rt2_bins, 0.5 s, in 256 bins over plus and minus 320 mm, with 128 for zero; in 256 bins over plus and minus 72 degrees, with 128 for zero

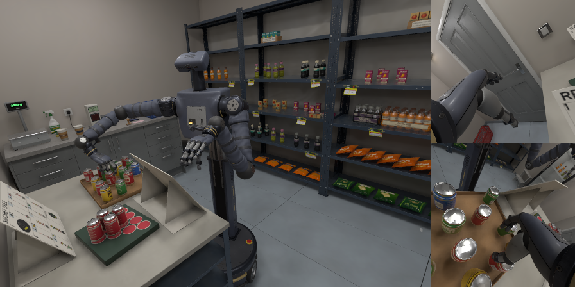R 414 -459 126, 0 0 -100, -28 96 0, 62, tips 15 8 124, 24 85 125, 6 85 125, -10 40 66, -22 39 60. L 538 224 328, 57 0 -82, -82 0 -57, 96, tips 15 12 123, 21 -106 124, 4 -106 125, -13 -107 122, -28 -104 102. Base. Camera 1188 694 694, -82 -45 -34, -45 89 -9

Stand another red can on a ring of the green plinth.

0 113 106 126 129 128 135 90 128 128 128 128 128 128 128 128 128 128 128 128 128 128 128 128 128 128 128 128 128 0 128 128 128 128 128 128 128 128 128 128 128 128 128 128 128 128 128 128
